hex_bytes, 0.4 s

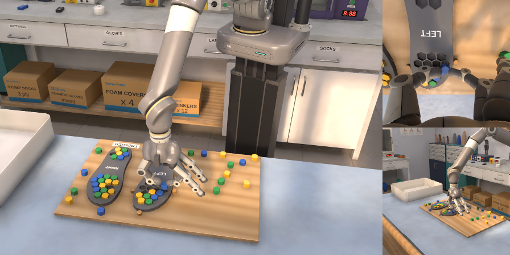R -72 807 881, 4 100 -1, 99 -5 -16, 12, tips 0 -21 158, 30 116 164, 0 15 160, -30 116 164. Base. Camera 862, 1 56 83, 100 -1 0

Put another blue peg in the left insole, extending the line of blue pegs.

80680A836800800800FFF800800800800800800800800800800800800800800800
